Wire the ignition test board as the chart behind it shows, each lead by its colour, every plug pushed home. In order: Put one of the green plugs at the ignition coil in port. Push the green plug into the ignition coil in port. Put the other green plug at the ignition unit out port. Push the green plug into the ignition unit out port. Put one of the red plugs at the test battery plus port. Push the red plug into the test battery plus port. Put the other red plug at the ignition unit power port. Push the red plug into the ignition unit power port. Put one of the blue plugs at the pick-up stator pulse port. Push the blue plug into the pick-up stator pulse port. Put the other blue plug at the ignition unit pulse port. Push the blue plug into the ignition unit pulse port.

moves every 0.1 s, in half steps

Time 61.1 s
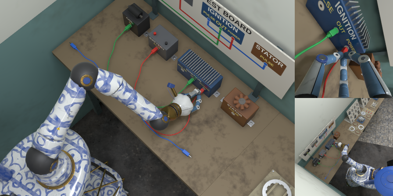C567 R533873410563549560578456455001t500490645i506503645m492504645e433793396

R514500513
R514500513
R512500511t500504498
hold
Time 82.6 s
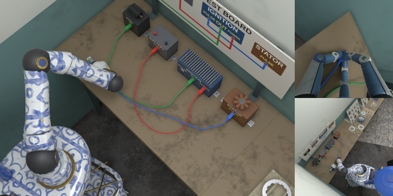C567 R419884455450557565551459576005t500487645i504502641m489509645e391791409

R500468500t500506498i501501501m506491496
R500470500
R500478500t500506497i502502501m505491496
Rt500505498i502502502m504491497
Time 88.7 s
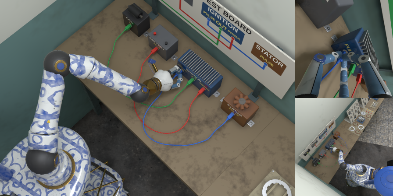C567 R514873436561553559579457456004t500486646i502501640m488507645e409794408

Rt500504498i498499499m505496497
Rt500499500i501500500m499500500
Rt500499500i501501500m499500500
Rt500498500i502501500m499501500
Rt500498500i503502501m499501500
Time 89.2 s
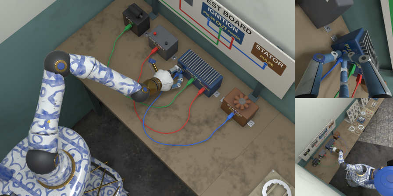C567 R514873437561553559579457456008t500484646i503502640m486509646e409794408

Rt500496500i504502501m497501500
Rt500497500
Rt500499500i502501500
Rt500499500i505503502
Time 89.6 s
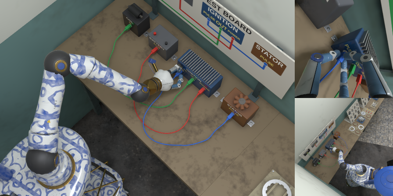C567 R514873437561553559579457456015t500481646i507504641m483509646e409794408

R496500497500500498500i508505504m499501500
R485500485503500495500i509505505
R475500472508500493500t500499501i507504504m499501501
R482498478505500495500i505503502
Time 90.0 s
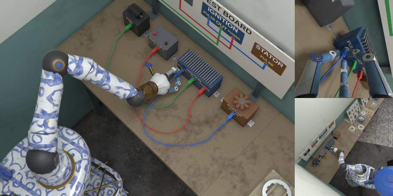C567 R511873433563549560578456455023t500480647i516509646m482510646e407795409

Ri503502501
hold
Rt500504500i498499501m503498500
Rt500506500i496498501m505497500
Rt500506500i496498500
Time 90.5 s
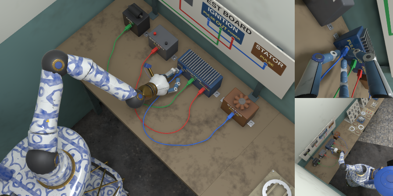C567 R511873433563549560577456455021t500483647i516509647m484509647e407795409

Rt500506500i495497500m505497500
Rt500505500i495497500m505497500
Ri495497500m505497500
Rt500504498i495497498m505497498
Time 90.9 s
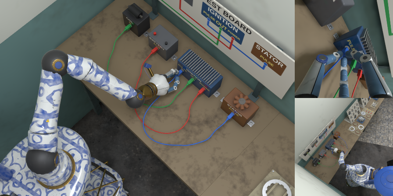C567 R511873433563549560577456455009t500488647i512507647m489507647e407795409

Rt500508496i491495494m509494494
Rt500501500i499500500m501499500
R504502503i501501501
R509502508t500499500i500500501m501499500
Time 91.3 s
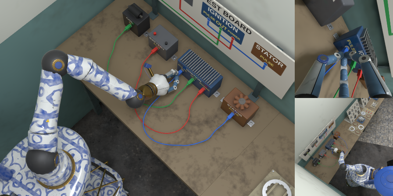C567 R511873433563549560577456455001t500492646i507505645m492505646e407795409

R510500510t500504498i495497497m506497496
R512500513t500503498i496497497m505497496
R514498513t500503499i498498498m505498497
R516498513t500504498i497498498m506497497
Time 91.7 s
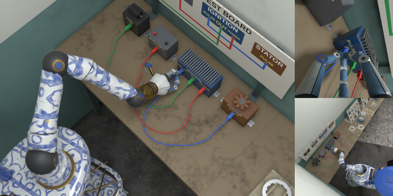C567 R511873433563549560578456455002t500491646i506503644m490505646e407795409

Rm507497497
R511500508
hold
hold
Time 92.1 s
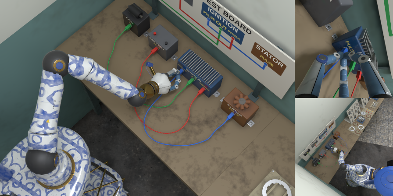C567 R512873434563549560578456455001t500491645i505503644m490505646e408795409

hold
R507500506t500502499i500500499m505498497
R504500503t500493501i508505502m496503500
R502500500t500482501i518510502m487509500
R500500500t500479501i520511502m483511501e497508505
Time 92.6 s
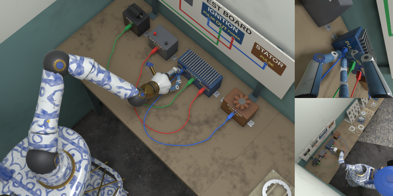C567 R513873434563549560578456455021t500480646i515509646m485509646e408795409

R496500497t500483500
R493496494t500493500
R479482481
R464466466
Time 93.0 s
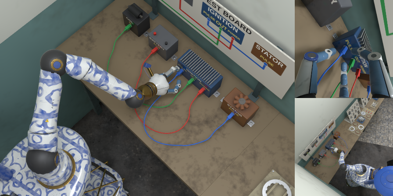C567 R509870431563549560577456455045t500469646i526515646m474515646e406794409

R452448455
R447436450
R445426450
R449422453
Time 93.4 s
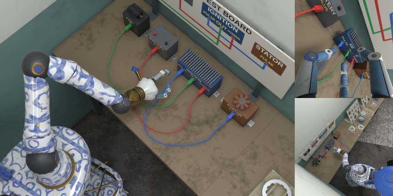C567 R498856420563548560577456455045t500469646i527515646m474515646e396779400

R456426458
R464436466
R481462482
hold
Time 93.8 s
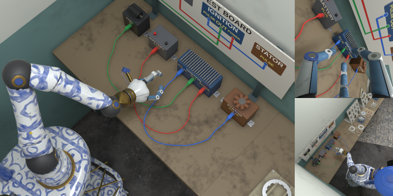C567 R492845414563549560577456455045t500469646i527515646m474515646e387766386

hold
R500500498
hold
hold
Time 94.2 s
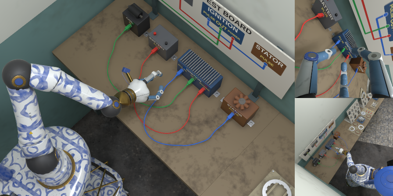C567 R492845414563549560577456455045t500469646i527515646m474515646e387766385

hold
hold
hold
hold
